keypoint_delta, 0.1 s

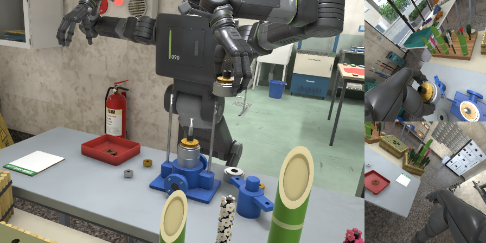R -377 132 1249, 0 100 0, -50 0 -87, 96, tips 15 -12 123, 21 106 124, 4 106 125, -13 107 122, -28 104 102. L 123 158 784, 0 100 0, -54 0 84, 52, tips 16 -12 124, 24 -80 125, 6 -78 125, -10 -42 56, -22 -42 51. Base. Camera 455, 2 31 95, 100 -7 0

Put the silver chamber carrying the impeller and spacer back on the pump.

R499500500501500501501500501t500500500 L443503515506500487495500514t502478497i499512498m500509498r500501500l501500500 B500500500
